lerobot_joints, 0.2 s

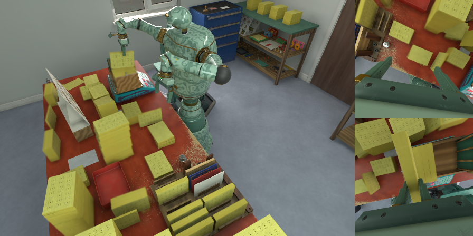R joints 134 86 -106 128 145 -128 101, 340 -388 414, 14 -4 -99, -23 -97 1, 24. L joints 123 60 -100 126 130 -106 100, 407 246 412, 24 0 -97, 1 -100 0, 110. Torso joints 386. Base. Camera 911 1108 1156, -42 -60 -68, -80 60 -4
{"right_j1.pos": 133.8, "right_j2.pos": 86.0, "right_j3.pos": -105.7, "right_j4.pos": 128.2, "right_j5.pos": 145.0, "right_j6.pos": -127.6, "right_j7.pos": 101.0, "right_grip.pos": 22, "left_j1.pos": 123.3, "left_j2.pos": 59.6, "left_j3.pos": -100.3, "left_j4.pos": 126.2, "left_j5.pos": 130.5, "left_j6.pos": -105.9, "left_j7.pos": 100.0, "left_grip.pos": 100, "t1.pos": 385.9, "forward.pos": 0.0, "left.pos": 0.0, "turn_left.pos": 0.0}

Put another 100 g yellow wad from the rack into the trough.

{"right_j1.pos": 133.8, "right_j2.pos": 89.6, "right_j3.pos": -105.0, "right_j4.pos": 126.9, "right_j5.pos": 145.5, "right_j6.pos": -130.7, "right_j7.pos": 98.4, "right_grip.pos": 20, "left_j1.pos": 123.4, "left_j2.pos": 59.4, "left_j3.pos": -100.3, "left_j4.pos": 126.3, "left_j5.pos": 130.6, "left_j6.pos": -106.0, "left_j7.pos": 100.4, "left_grip.pos": 100, "t1.pos": 385.9, "forward.pos": 0.0, "left.pos": 0.0, "turn_left.pos": 0.0}
